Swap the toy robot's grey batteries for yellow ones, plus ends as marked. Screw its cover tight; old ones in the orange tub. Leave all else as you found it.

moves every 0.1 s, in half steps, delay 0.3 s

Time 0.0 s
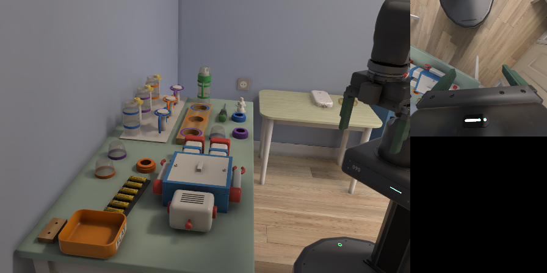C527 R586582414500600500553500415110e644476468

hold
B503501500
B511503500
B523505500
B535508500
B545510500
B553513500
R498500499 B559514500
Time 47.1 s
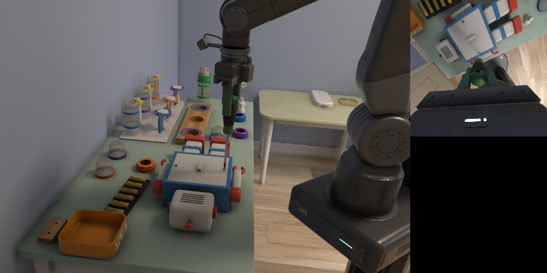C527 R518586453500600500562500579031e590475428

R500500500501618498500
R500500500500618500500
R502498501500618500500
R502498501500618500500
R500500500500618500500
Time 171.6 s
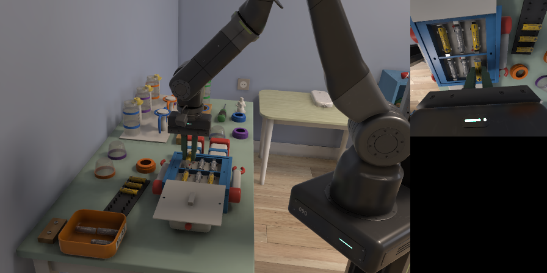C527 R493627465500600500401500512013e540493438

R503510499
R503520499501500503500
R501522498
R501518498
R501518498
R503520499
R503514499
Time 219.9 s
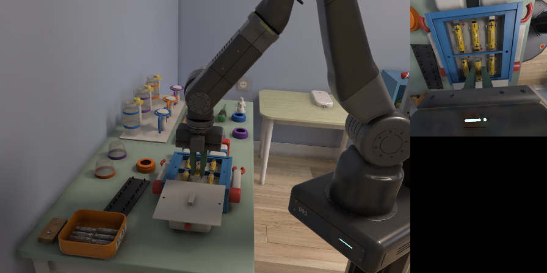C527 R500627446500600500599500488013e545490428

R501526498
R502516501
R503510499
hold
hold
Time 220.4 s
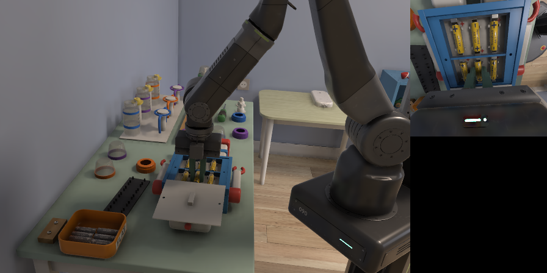C527 R500633446500600501599500488013e540493428

R501502498500500500510
R501500498500500500508
hold
hold
hold
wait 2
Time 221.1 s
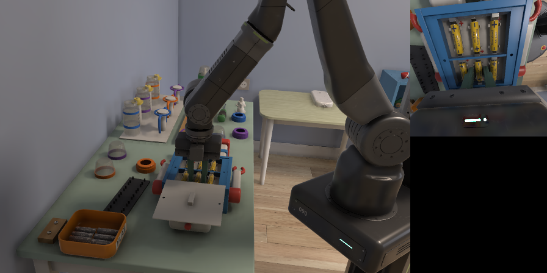C527 R500633446500600501599500489021e540493428

hold
R502474501500500500509
R502450501
R503430504
R503428506
R504436513
R505452516
R503472511
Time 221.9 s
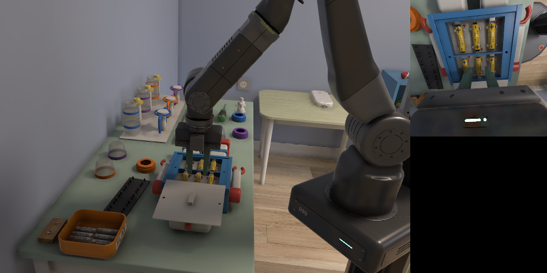C527 R500622447500600501599500489030e550487428

R501490503
hold
hold
hold
hold
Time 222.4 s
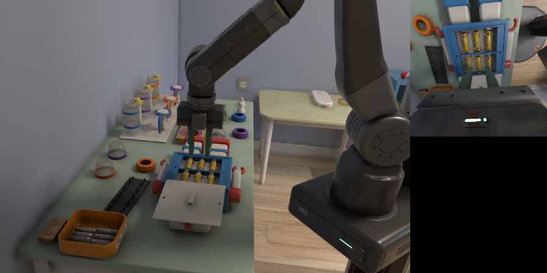C527 R500614449500600501599500489030e556484429

hold
R500502475500500500492
R496506448502500501500
R492508428
R492508419503500499500
R493508418503500499500
R492508419502500501500
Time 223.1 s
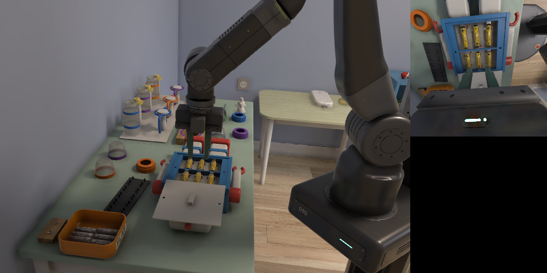C527 R499615442500600501599500489030e555484425

R494508429502500501500
R496506444
R498502470
R501500489500500500500
hold
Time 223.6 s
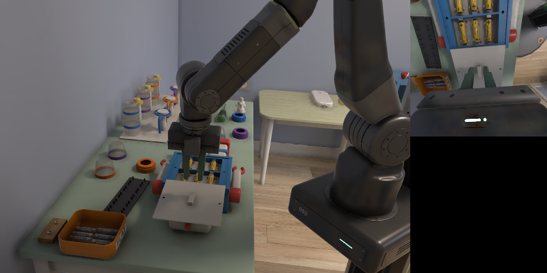C527 R497617422500600504599500489022e553486415

hold
hold
hold
R501498503
hold
hold
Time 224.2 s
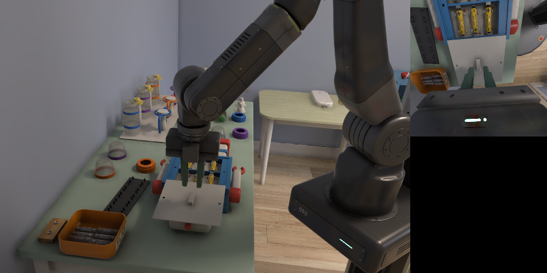C527 R497618419501600504599500489022e553486415

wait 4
R503524499500502500500
R502548496
R502552496
R501540498
R503522499
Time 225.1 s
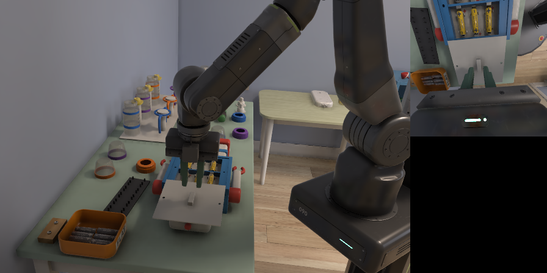C527 R497621420501600504599500488022e549488414

hold
hold
hold
R502498501500500500488
hold
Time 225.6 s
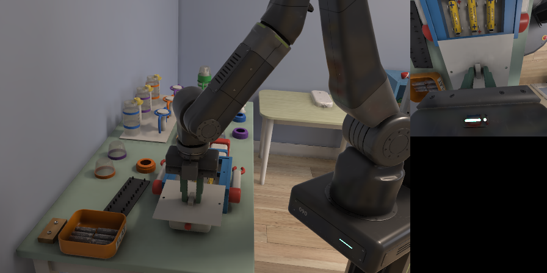C527 R497628419501600504599500488022e545491412

hold
hold
hold
R502498501500500500497
R502498501500500500507
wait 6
R503480508
R504462522502500501500
R510468555
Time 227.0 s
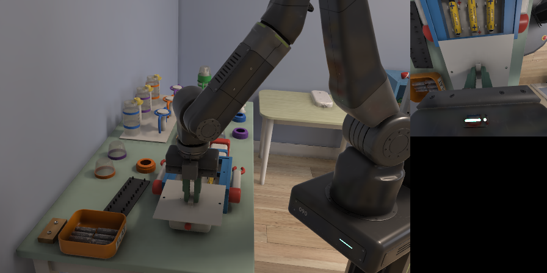C527 R497628419501600504599500488011e545491412

R515486584503500499500
R517494601505500498500
R516494603508500497500
R515494596
R514496586505500498500
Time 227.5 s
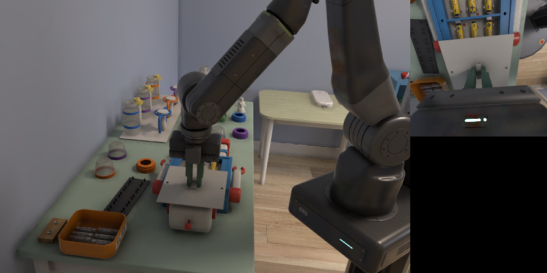C527 R499623433501600506599500488011e549487421

R510502564
R506510537
R503508515503498499500
hold
hold
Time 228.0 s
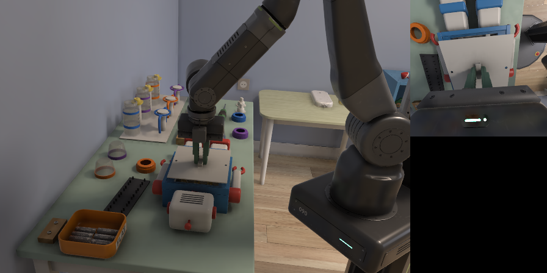C527 R502623454503600509599499488011e548488430

hold
hold
hold
R502498496
hold
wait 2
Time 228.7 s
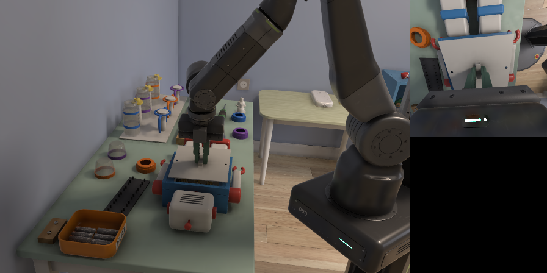C527 R502624455503599510599498488011e547488430

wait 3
R502506501
R502512501
R502512501
R502508501
R499504497
R495502493
